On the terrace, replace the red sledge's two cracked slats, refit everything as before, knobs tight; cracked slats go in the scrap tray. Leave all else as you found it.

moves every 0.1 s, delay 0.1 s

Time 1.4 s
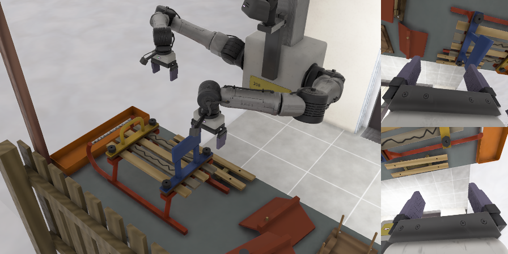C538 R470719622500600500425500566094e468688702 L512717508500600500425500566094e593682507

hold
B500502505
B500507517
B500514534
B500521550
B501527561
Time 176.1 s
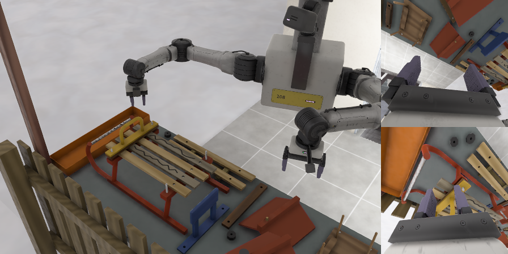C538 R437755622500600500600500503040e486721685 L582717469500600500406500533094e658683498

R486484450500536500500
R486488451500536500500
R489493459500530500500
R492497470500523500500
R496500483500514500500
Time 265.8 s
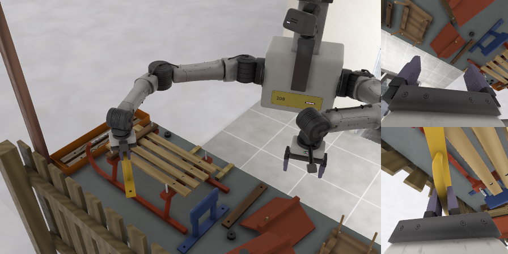C538 R434754533500600500598500518015e466710606 L583717469500600500405500532094e658684499

R494493544500519499500
R494492546500519500500
R495489547500519500500
R496488548500518500500
R497489548500518500500
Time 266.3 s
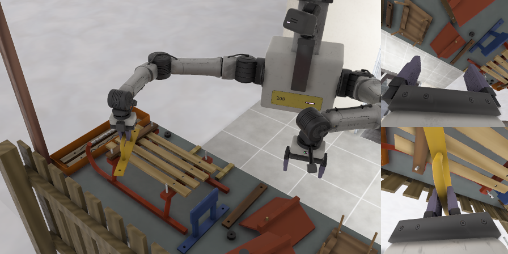C538 R432750557500600500599500483015e464711629 L583717469500600500405500532094e658684499

R498490548500519500500
R500494545501519499500
R500498541501518499500
R500505535500518500500
R500511529500517500500
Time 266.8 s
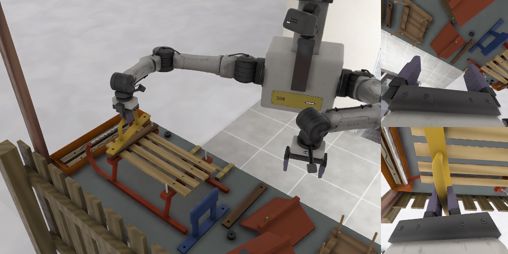C538 R432747580500600500587500451015e468714650 L583717468500600500405500532094e658684499

R501515520500514500500
R500515512500511500500e505507511
R500509505500506500500
R500504502
R500500500500501500500
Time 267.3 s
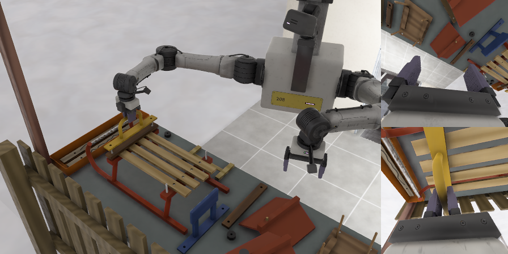C538 R432753588500600500576500435015e471718659 L584717468500600500405500532094e658684499

hold
hold
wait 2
R500503500
R500507501
R501509501
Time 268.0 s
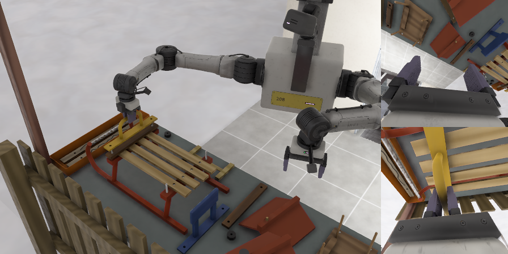C538 R432754588500600500575500434015e471718659 L583717468500600500405500532094e658684499

R500508500
R500506500
R500505500
R500503500
R500501500
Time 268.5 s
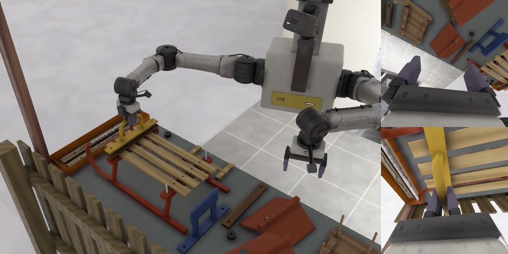C538 R432758588500600500575500434015e471718660 L583717468500600500405500532094e658684499

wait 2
R500503500
R500507500
R500509500
R500508500
R499505500
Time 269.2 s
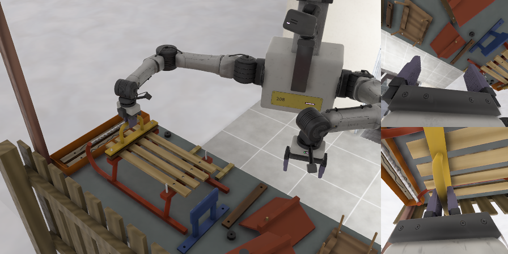C538 R432761588500600500575500434015e471718660 L584717468500600500405500532094e658684499

hold
R500502500
hold
R501503500500500500525
hold
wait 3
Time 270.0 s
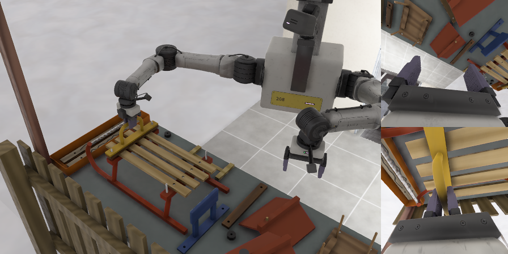C538 R432762588500600500575500434018e471718660 L583717469500600500405500532094e658684499

hold
R499499501
hold
R500499500
R500494500
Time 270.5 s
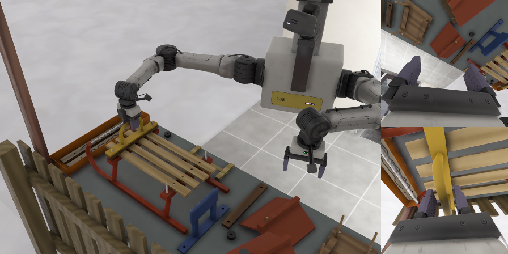C538 R432762589500600500575500434040e471718660 L583717468500600500405500532094e658684499

R500487500
R500479500
R502474502500499500509
R509475511500498500500
R516480522500496500500e509508520 Le500500499
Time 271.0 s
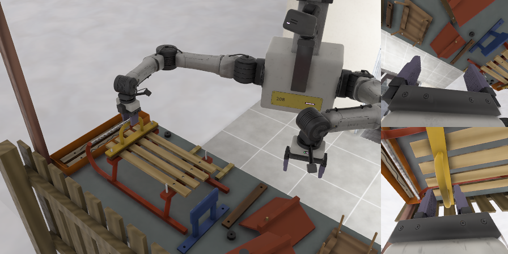C538 R432754589500600500576500435040e471717660 L583717468500600500405500532094e658684499

R523487533500494500500e514514529
R528494539500494500500e520509539
R527506542501494500500e525501544
R522517542501495500500e527497542
R515527539500495499500e528499539
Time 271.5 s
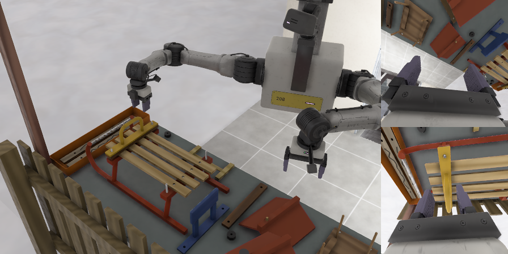C538 R445749605499600500581500442049e480721677 L583717468500600500405500532094e658684499

R511535537500496499500
R507539537500496500500
R505539536500495500500e525506525
R502539536500493500500e524507522
R500539536500490500500e524507521
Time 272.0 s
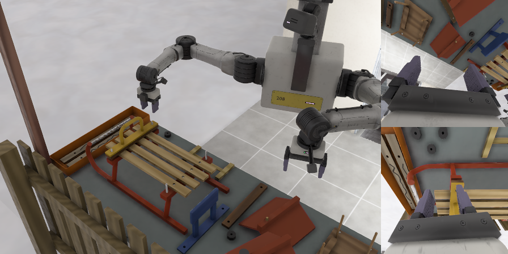C538 R450767625500600500586500449049e495722694 L583717469500600500405500532094e658684499

R498539536500486500500e521505517
R497539536500483500500e519506514
R497539536500479500500e517505512
R496539535500477500500e514506509
R495539535500475500500e511505507
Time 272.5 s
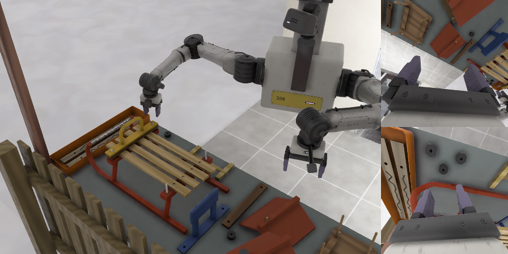C538 R450787644500600500597500474049e506725702 L583717468500600500405500532094e658684499

R494537533500474501500e509506505
R495531527500477501500
R497522519500482500500
R498512511500489500500
R499505504
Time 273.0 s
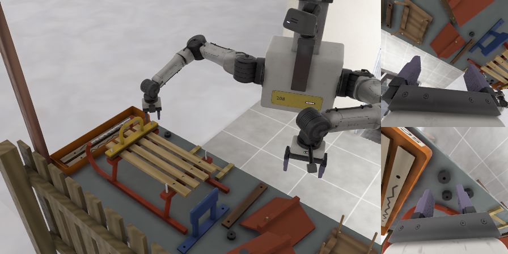C538 R448805659500600500599500515049e509728704 L584717469500600500405500532094e658684499

hold
R500500500501500500500
hold
hold
hold
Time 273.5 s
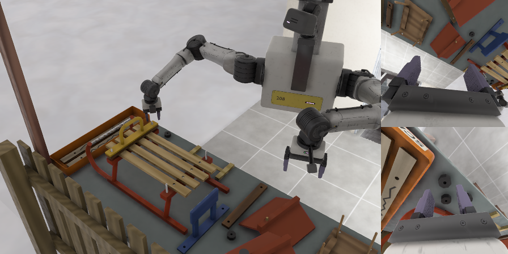C538 R448806661500600500598500519049e509728704 L583717468500600500405500532094e658684499

R500507500
R500515500499499500500e499509498
R500525500e498514496
R500532500500499500500e496516494
R500528500
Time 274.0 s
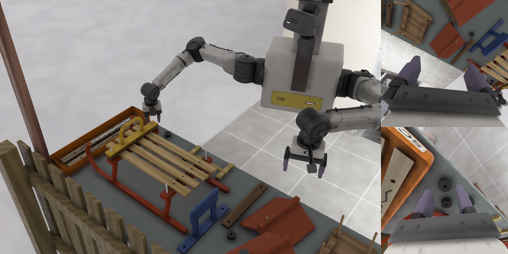C538 R448812661500600499598500520049e509731703 L583717468500600500405500532094e658684499

R500519499
R500509500
hold
hold
R500500501500500500474
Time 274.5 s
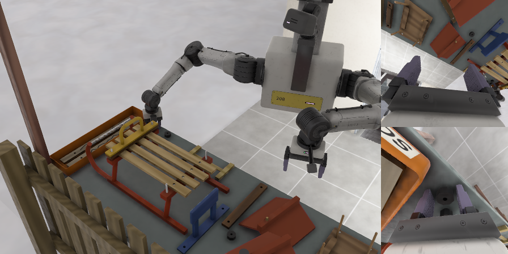C538 R448821661500600500598500521049e507735701 L583717468500600500405500532094e658684499

hold
R500500500
hold
hold
hold
R500499500
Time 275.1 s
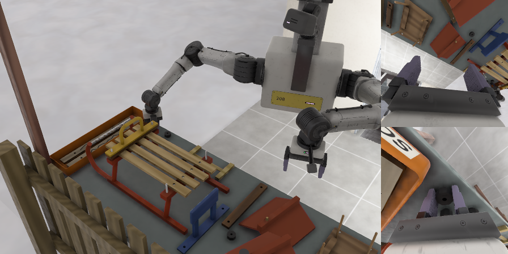C538 R448821661500600500598500521032e507735701 L583717468500600500405500532094e658684499

R500494500
R500488500
R500486501
R500486500e503496503
R500491500
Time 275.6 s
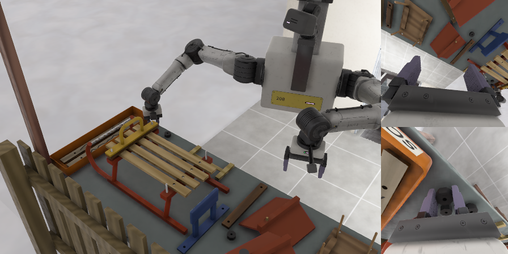C538 R448816661500600500598500521032e507733702 L583717468500600500405500532094e658684499

hold
hold
hold
R501495497500497500500
R503488494500493500500
R506476489500486500500
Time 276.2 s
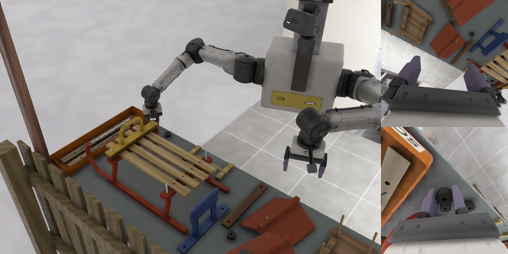C538 R448813660500600500597500524032e508732702 L584717468500600500405500532094e658684499

R508466485500480500500e502484504
R509459480500476500500e502482504
R509456476500474500500e498480501
R508456472500473500500e495483498
R507457468500473500500e491485495
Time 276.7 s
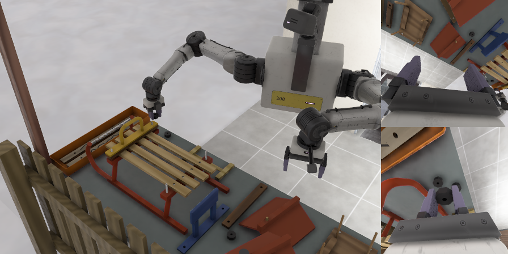C538 R452794650500600500580500559032e508723704 L584717469500600500405500532094e658684499

R505459466500474500500e486486491
R503461464500474499500e483489489
R501463462500475499500e479494484
R499467458500475500500e475495480
R498472455500474500500e472496476
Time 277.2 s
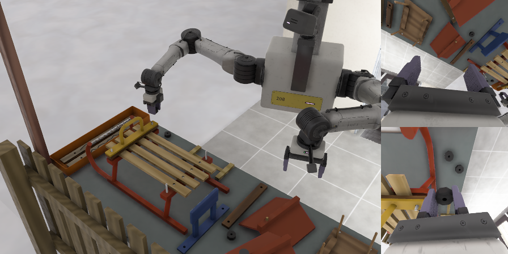C538 R454773631500600500544500590032e501717699 L583717469500600500405500532094e658684499

R498477456500474500500e471498472
R498483463500478500500e476500475
R498489471500483500500
R499495484500490500500
R499498494500496500500
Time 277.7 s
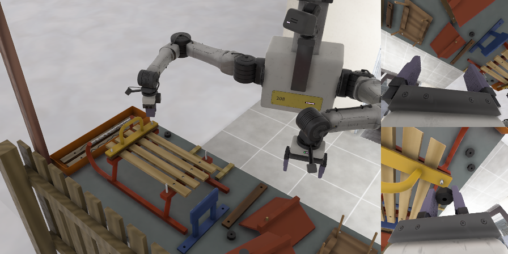C538 R452763612500600500507500600032e488715687 L583717468500600500405500532094e658684499

R500500499
R500500500
hold
hold
R500500500
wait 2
R500504500
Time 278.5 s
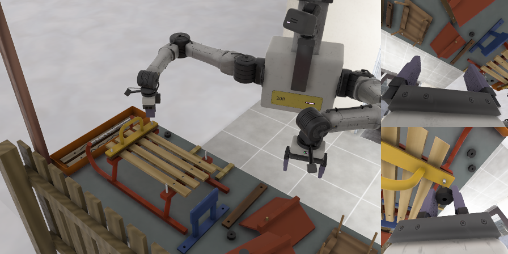C538 R452763611500600500505500600032e486715685 L583717468500600500405500532094e658684499

R499510500499499500500
R499516499
R500519500500500500500
R500516500
R500512500
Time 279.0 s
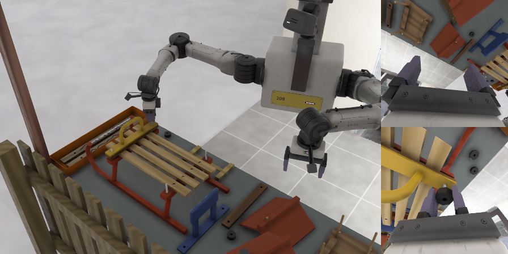C538 R452770611500600500504500600032e486715685 L583717468500600500405500532094e658684499

R500508500
R500507500
R500506500e499503500
R500505500e499503500
R500503500e501503499
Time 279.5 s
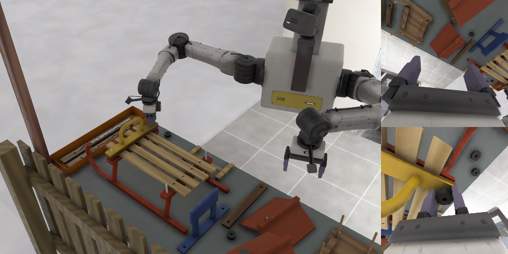C538 R452774611500600500504500600032e486715685 L583717468500600500405500532094e658684499

hold
hold
R500502500500522500500
R500502500500544500500e501501499
R500502500500554500500
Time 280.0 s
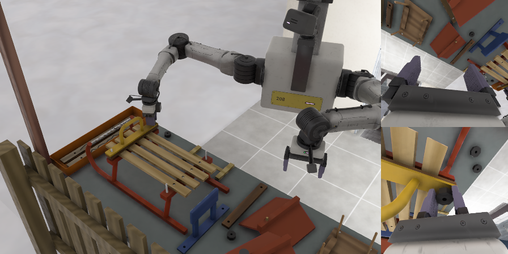C538 R452774611500600500525500597032e486716685 L583717469500600500405500532094e658684499

R500502500500555500500e501502501
R500502500500555500500
R500502500499555500500e501504500
R500502500499555500500
R500502500500555500500
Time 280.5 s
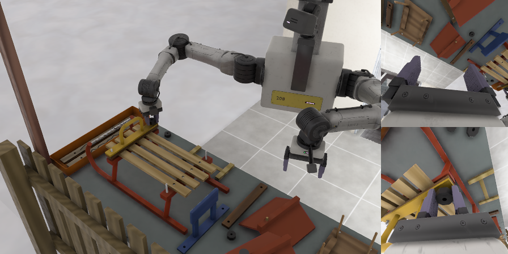C538 R452774611500600500594500533032e486717685 L583717469500600500405500532094e658684499

R500502500500554500500e500501500
R500502500499555500500
R500502500499555500500e501505500
R500502500500555500500
R500502499500555500500e500504500
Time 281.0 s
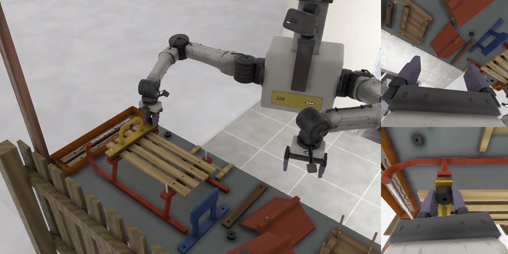C538 R452774611500600500580500440032e486717685 L583717469500600500405500532094e658684499

R500502500499555500500
R500502500499555500500
R500502500500555500500e500501500
R500502499499555500500
R500502499499555500500e500504499
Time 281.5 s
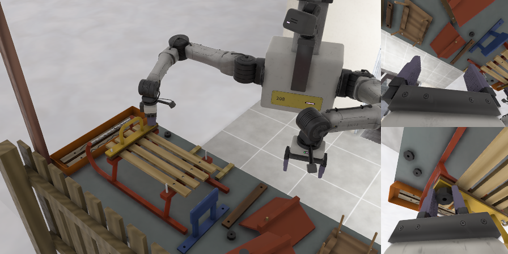C538 R452774611500600500494500400032e486718685 L583717468500600500405500532094e658684499

R499502499500555500500
R499502500499555500500e500503499
R499502500499555500500
R499502500500555500500e500503500
R499502500500555500500
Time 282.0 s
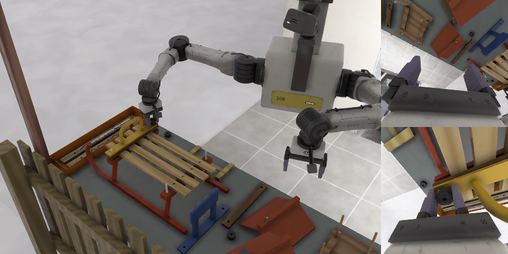C538 R452774611500600500414500449032e486719685 L584717468500600500405500532094e658684499

R499502500499552500512e501504501
R499502500500534500500
hold
hold
hold
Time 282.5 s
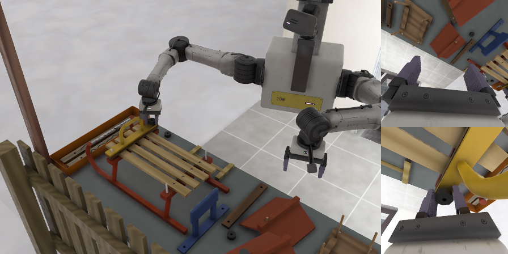C538 R452775611500600500400500506040e486720685 L583717469500600500405500532094e658685499

hold
R500500500500496500500
R500500500500477500500
R500500500500455500500e501499502
R500500500500443500500
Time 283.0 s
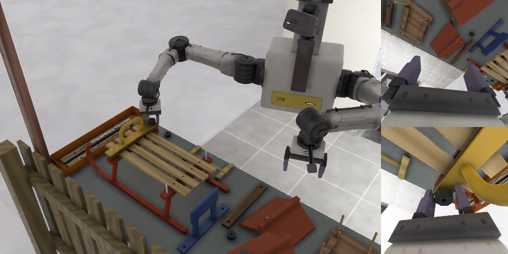C538 R452775611500600500401500484044e486719685 L583717468500600500405500532094e658684499

R500500500500441500500e501499502
R500500500500441500500
R500500500499441500500e501500501
R500500500500441500500
R500500500500441501500e500498500
